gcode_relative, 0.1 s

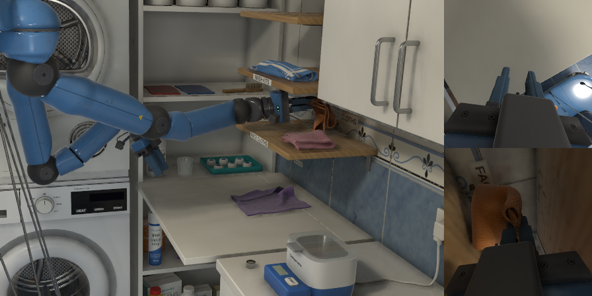R 902 -44 356, 96 -26 13, -13 3 99, 9. L 494 195 104, 46 -21 -87, -67 -73 -18, 30. Base. Camera -9 -1657 677, 35 90 -25, 94 -35 3

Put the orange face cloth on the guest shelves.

T1 G91 G1 X-2.2 Y0.0 Z-4.8 A0.6 B1.0 C0.0 S4.9
